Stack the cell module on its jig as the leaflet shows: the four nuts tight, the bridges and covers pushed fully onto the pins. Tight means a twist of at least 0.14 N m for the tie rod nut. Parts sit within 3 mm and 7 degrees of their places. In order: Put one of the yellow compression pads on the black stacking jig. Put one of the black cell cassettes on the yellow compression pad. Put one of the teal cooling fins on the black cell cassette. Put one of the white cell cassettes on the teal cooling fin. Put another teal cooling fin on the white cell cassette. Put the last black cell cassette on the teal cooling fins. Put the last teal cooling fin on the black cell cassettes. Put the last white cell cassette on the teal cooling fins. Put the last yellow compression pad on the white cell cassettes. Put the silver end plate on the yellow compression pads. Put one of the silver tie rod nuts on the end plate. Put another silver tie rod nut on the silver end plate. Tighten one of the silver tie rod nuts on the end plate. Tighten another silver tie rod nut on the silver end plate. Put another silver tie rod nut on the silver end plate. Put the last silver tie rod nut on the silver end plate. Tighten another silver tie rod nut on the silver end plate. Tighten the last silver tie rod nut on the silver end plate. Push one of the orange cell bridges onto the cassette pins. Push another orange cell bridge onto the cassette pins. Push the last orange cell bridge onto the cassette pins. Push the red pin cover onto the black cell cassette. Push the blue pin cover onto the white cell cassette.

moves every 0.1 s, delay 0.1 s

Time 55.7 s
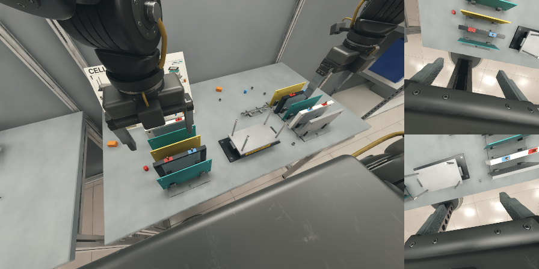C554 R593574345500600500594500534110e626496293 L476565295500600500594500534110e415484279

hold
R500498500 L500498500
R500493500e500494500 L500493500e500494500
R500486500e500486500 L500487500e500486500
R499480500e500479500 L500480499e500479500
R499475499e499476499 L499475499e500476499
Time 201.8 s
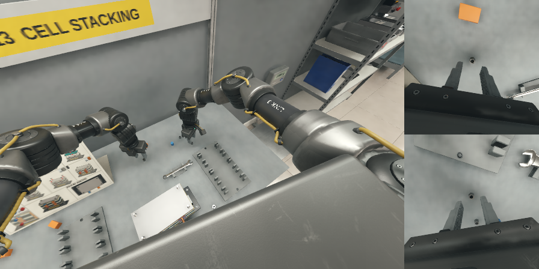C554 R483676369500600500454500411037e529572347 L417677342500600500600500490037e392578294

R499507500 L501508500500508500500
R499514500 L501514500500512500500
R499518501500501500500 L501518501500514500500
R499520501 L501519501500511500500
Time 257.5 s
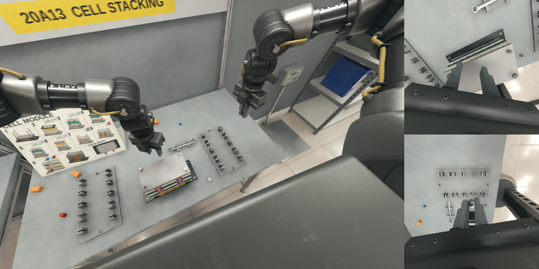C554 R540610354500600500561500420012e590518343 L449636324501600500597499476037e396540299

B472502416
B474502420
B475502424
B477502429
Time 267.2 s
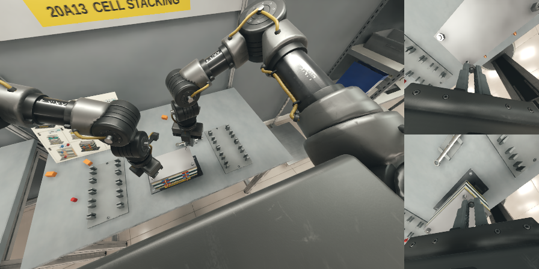C554 R484637336500600500598499482012e536534348 L450638302500600500583500445012e398541301

L502499500
R503500500
hold
hold
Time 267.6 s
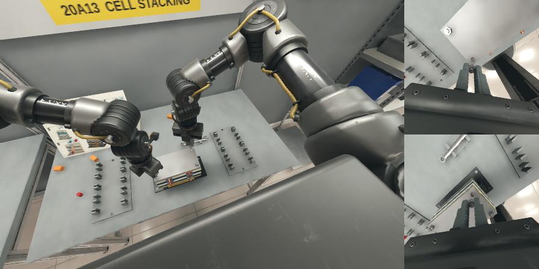C554 R485637336500600500598500482012e534534349 L450637303500600500583500445012e396541301

L500500500
hold
hold
hold
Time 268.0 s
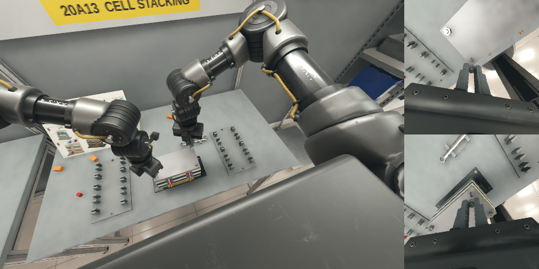C554 R485637336500600500598500482012e534535349 L450637303500600500583500445012e397541301

hold
R501501500 L501501500
R500503500 L500503500
R500506500 L500506500
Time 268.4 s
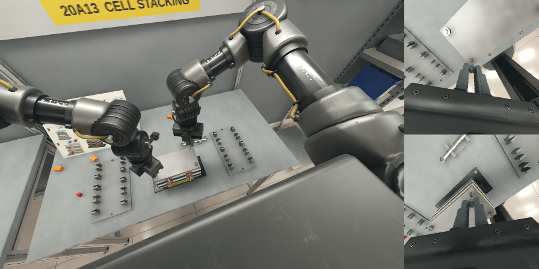C554 R485638336500600500598500482012e534535350 L450638303500600500584500445012e396541301

R500508500 L500508500
R501510500 L501510500500501500500
R501510499 L501510500
R501507499 L501508500
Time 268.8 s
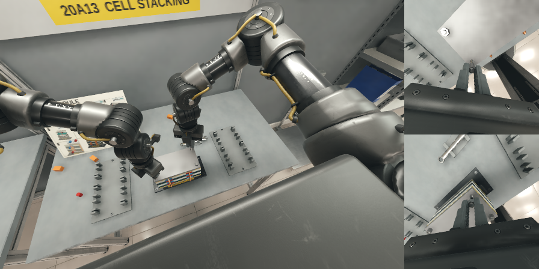C554 R485641336500600500598500482012e534537350 L450641303500600500583500444012e397544301

R500504500 L501504500
R500502500
hold
hold
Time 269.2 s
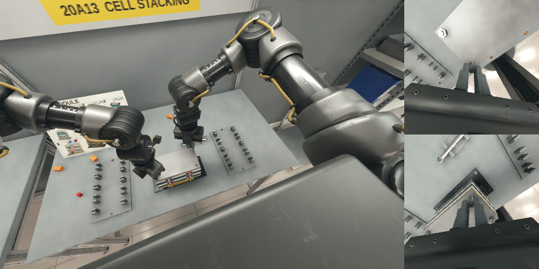C554 R485643336500600500598500482012e533539350 L451643303500600500583500444012e397546301

L500501500
R500501500500500501500
R500503500 L499503500
R500504499 L499504500
R500505499 L500505500499500500500
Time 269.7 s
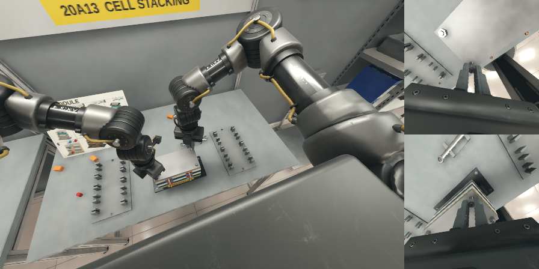C554 R485643336499600500598501482012e534539350 L451643303500600500583500444012e397546301

R499505499 L500505500
R499505500 L500505500
R500506500 L500505500
R500506500 L500505500
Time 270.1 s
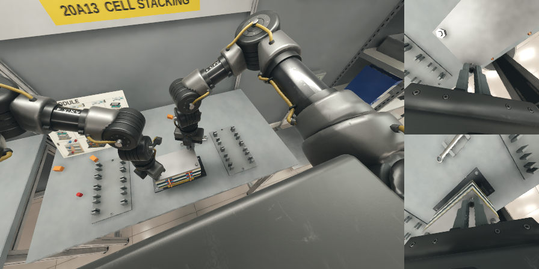C554 R485645336499600500598501482012e533541350 L450645303500600499583500444012e397548301

R500505500 L500504500
R500503499 L500503500
R500502499 L500502500
hold
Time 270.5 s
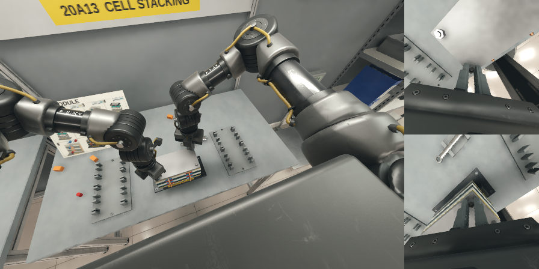C554 R485647336499600500598501482012e533542350 L450647303500600499583500444012e397549302

hold
R500502499500523500500 L500502500500522500500
R500502499500545500500 L500502500500545500500e501496501
R500502499499558500500 L500502500500558500500
R501502499499559501500 L500502500500559500500e505493502
